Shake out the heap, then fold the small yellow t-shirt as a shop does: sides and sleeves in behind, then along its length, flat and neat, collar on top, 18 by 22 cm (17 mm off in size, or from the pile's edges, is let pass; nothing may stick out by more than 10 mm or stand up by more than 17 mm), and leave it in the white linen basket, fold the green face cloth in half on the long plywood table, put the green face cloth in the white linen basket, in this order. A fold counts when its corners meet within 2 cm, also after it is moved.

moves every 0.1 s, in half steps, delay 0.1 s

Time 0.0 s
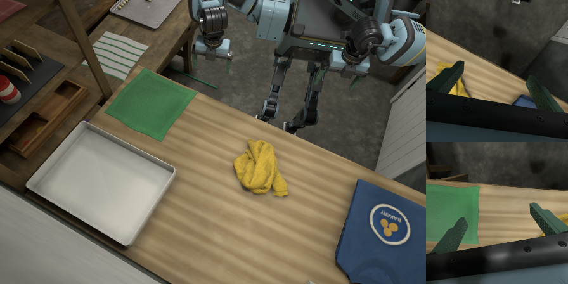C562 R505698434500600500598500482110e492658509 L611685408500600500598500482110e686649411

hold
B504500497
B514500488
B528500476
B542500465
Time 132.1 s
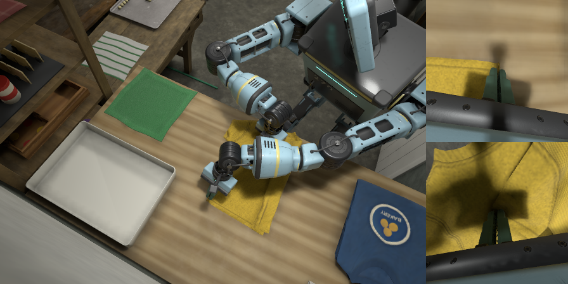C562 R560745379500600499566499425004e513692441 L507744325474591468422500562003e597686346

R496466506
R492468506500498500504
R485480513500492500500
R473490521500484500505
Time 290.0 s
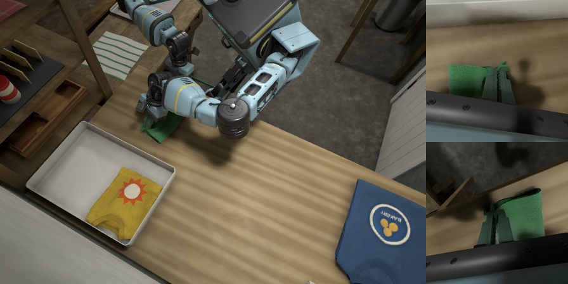C562 R473740445498599488580495441007e423681509 L444739393466588468432500573004e522673364

hold
R506492498500498500500 L506492496
R510484496e505484488 L512482493498498500500
R512478493500498500500 L514478491498498502500
R512478493 L514480491498498502500
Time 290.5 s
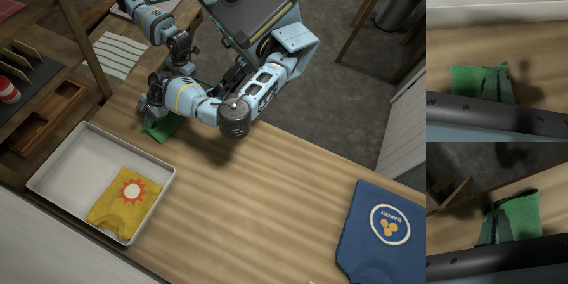C562 R474738444498599488581495441007e424680508 L445737392466588467431500573004e523672364

R512480493500498500500 L514480489
R510480494 L514480491500498500500
R510480494500498500500 L514480491498498502500
R512480491500498500500 L514480491498498502500
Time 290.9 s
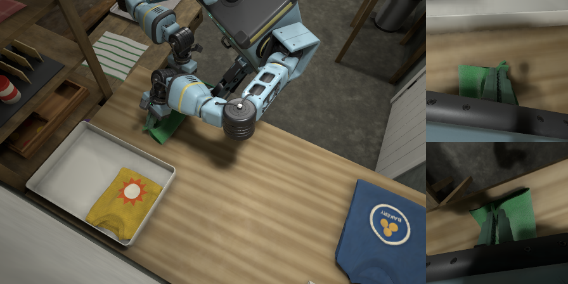C562 R477733443498599488581495442007e425677505 L448733390465588466430500572004e526670362

R512480491 L514480491
R510482494502498500500 L512480491500498500500
R506488498 L508488494
L502498498498498500500
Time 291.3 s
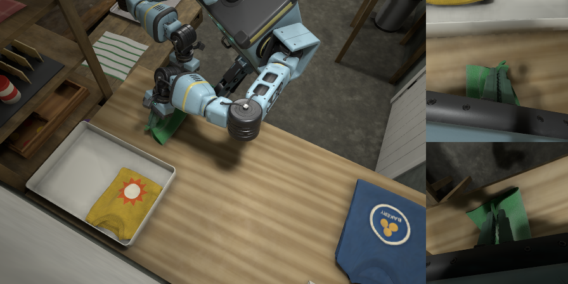C562 R479729441498599489582495443007e426675503 L451728388465587465429500571004e529668360

R500500500 L500502500
hold
hold
hold
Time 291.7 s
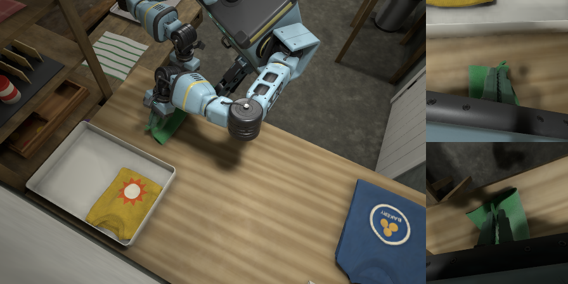C562 R479728441498599489582495444007e426674502 L451728388465587464429500570004e529668360

hold
hold
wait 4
R492508498502494504500
R484516497504488508500
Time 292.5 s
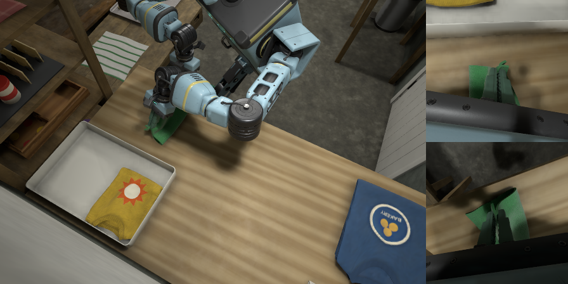C562 R479729441499599489582495444007e426674502 L451728388465587464429500570004e529668360

R478522497504488510500
R474526495504488510500
R476526497504488510500
R478524497504488510500
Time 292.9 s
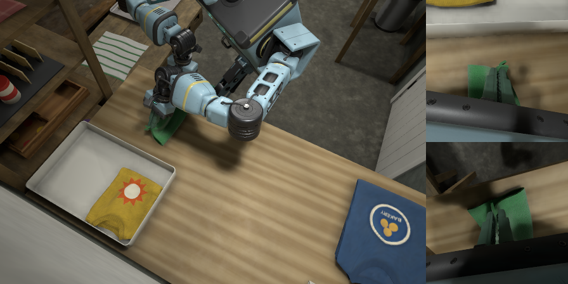C562 R475733441493599492587502451007e427675502 L451728388465587464429500570004e529668360

R482522497504488508500
R484520497502490506500
R486518499502492506500
R486516499502492506500
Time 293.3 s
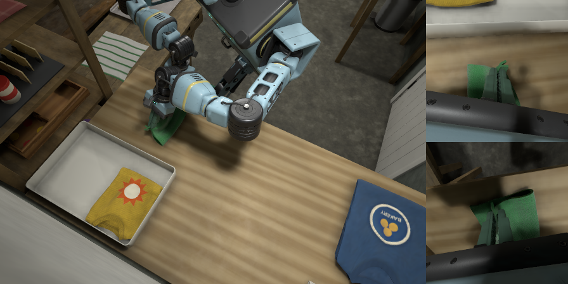C562 R471738440488599494591509459007e427677501 L451728388465587464429500570004e529668360

R490516498502492506500e504496494
R494516498502492504500
R498514498500494500500
R504516498498496492500
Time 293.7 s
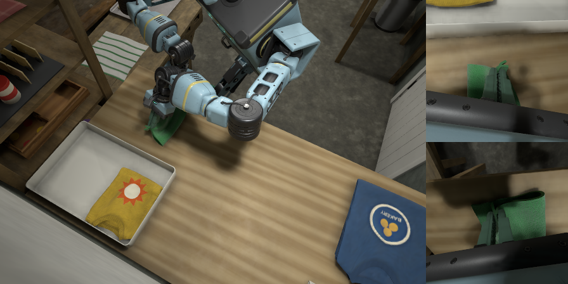C562 R468741440484599495593513464007e427677500 L451728388465587464429500570004e529668360

R506514498495498488500
R504510500496500490500
R502506500498500494500
R502502500
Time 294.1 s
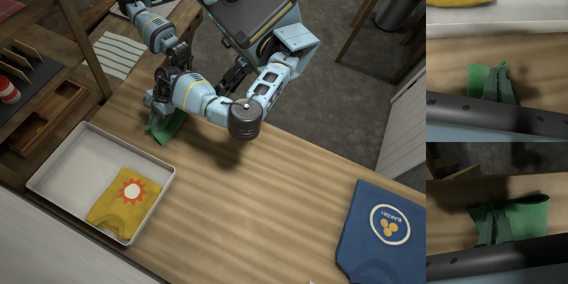C562 R469744439490599492594506466007e426680503 L451728388465587464429500570004e529668360

hold
hold
R502506500498500498500
R504510498498500496506
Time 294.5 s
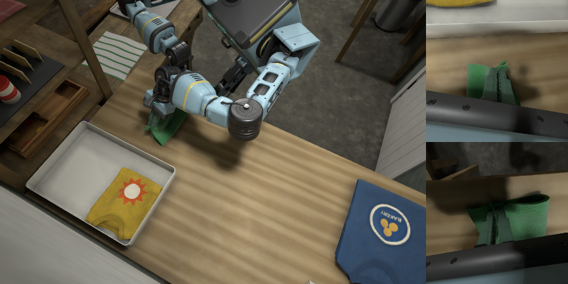C562 R469744439491599492594505466007e426680503 L451728388465587464429500570004e529668360

R500508500
R496506502500500498507
R494506502
R492504502500500500507
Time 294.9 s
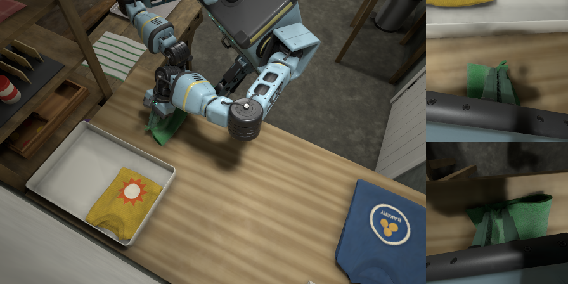C562 R469745439493599491594503466019e425681504 L451728388465587464429500570004e529668360

R490504502
R492504502502500500506
R490504502
R492504502500500500507
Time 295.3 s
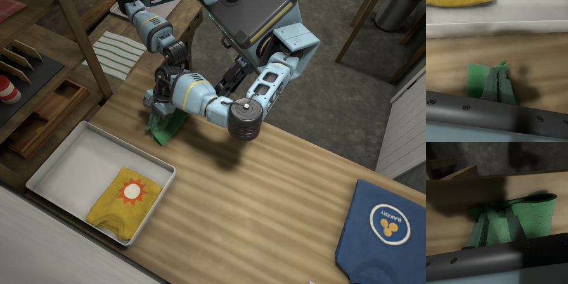C562 R468745440494599491594503466031e425681505 L451728388465587464429500570004e529668360

R490504504
R492504504500500502506
R492504502
R492504502
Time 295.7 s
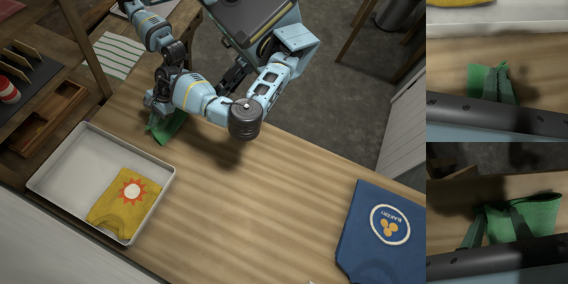C562 R466745440493599491594503466044e424681507 L451728388465587464429500570004e529668360

hold
hold
hold
R498506500500500496500
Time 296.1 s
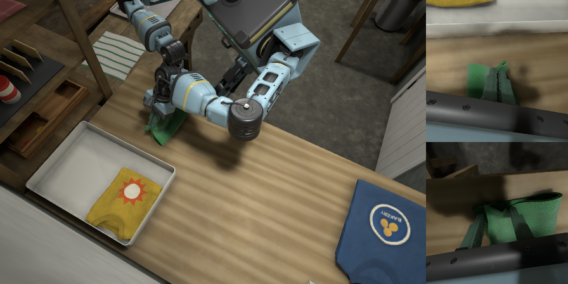C562 R466745441493599491594503466044e424681507 L451728388465587464429500570004e529668360

R498508500498500490500
R498508500495498488500
R498508500498498490495
R500506500500500494500
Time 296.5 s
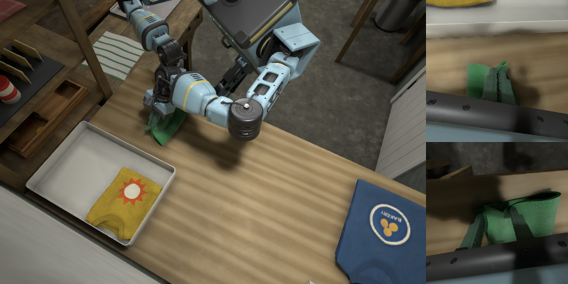C562 R466745441500599488594496467044e423683510 L451728388465587464429500570004e529668360

R502506500500500496490
R506506498
R508506498500500498490
R508506498
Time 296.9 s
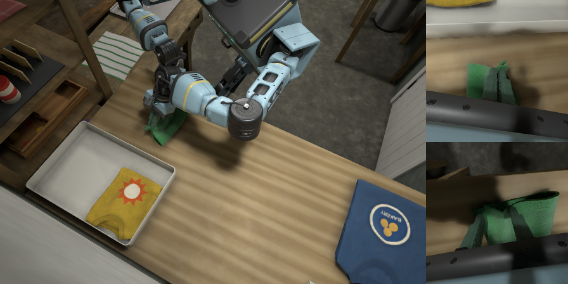C562 R466745440503599488594493467043e423684511 L451728388465587464429500570004e529668360

R506506498498500498490
R506506498498500496490
R506506500500500496490
R506506500500500496493
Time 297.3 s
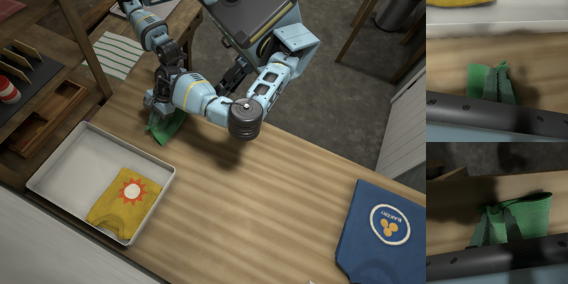C562 R467745440505599487594491467021e423684511 L451728388465587464429500570004e529668360

R508506500500500496490
R508506498498500496500
R506506498498500496500
R504506500500500496494
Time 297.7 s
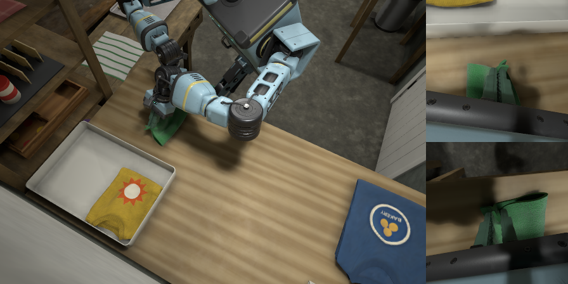C562 R468745439507599486594489468014e423685511 L451728388465587464429500570004e529668360

R504506500
hold
R504506500500500500494
R504506500500500500494
